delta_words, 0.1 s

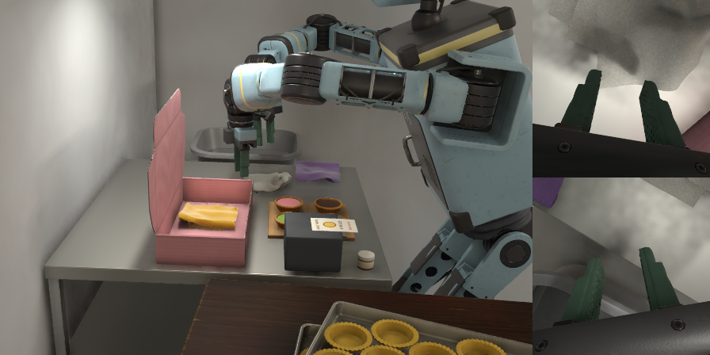R 11 502 1662, 9 99 -9, -73 0 -69, 34. L -49 535 1498, 2 100 -1, 34 -2 -94, 37. Base. Camera 580, 1 35 94, 100 -3 0

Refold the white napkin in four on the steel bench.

R right 0 L left 3 down 12 near 1 ccw 4
